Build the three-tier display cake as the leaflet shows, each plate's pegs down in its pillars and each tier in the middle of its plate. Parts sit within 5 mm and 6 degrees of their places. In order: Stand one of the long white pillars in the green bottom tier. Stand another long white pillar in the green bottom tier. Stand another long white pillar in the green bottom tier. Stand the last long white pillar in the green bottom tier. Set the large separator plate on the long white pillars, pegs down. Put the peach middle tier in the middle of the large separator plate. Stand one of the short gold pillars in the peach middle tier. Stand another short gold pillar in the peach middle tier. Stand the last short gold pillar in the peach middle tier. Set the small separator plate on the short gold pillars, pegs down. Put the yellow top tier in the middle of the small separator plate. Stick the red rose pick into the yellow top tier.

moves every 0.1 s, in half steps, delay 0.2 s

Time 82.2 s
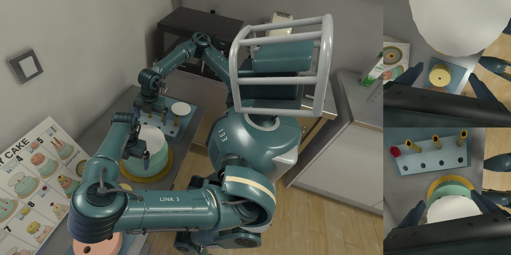C547 R474663409501600502597499475110e519600466 L461670357498600498597501474110e469594286

R511500535501502498500 L507500538500502500500 B499514507
R511500533 L507500535500502500500 B499514507
R509498531500502500500 L505500534 B499513506
R509500531500504500500 L506500532500502500500 B499512506
R510500530 L505500531500504500500 B499511505
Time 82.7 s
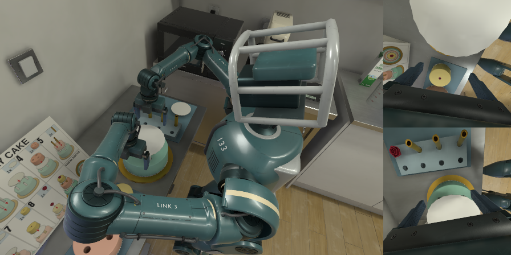C547 R474663408502600502597499475110e522601463 L461670357499600498597501475110e467594285

R508500526 L503500527 B499510505
R505498524500502500500 L503500522 B499509504
R506500522 L505500521502502501500 B499508504
R506500519 L503500520 B500507504
R505500516 L501500518 B500506504
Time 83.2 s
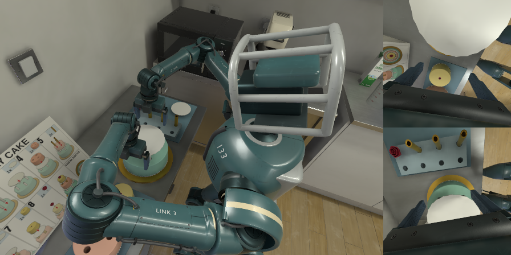C547 R474663408502600502597499475110e525602461 L461670357499600498597501474110e467595285

R502500514500502500500 L503500517 B500505503
R503500512 L503500512 B499505502
R504500508 L501498508
R504500505 L501500506500502500500 B500503501
hold
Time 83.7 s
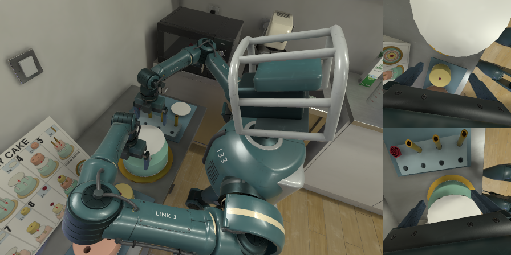C547 R474663408501600502597499475110e526603460 L461669357498600499597501475110e467595285

hold
R500500500 L500500500
hold
hold
hold
